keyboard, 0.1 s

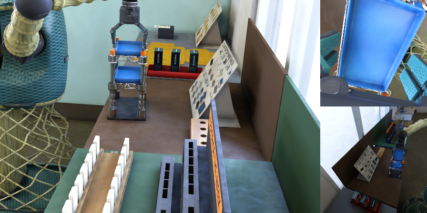R -106 456 1802, 0 100 -1, -100 0 -1, 112. Base. Camera 753, 2 38 93, 100 -5 0

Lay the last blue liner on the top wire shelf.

> r9 s2
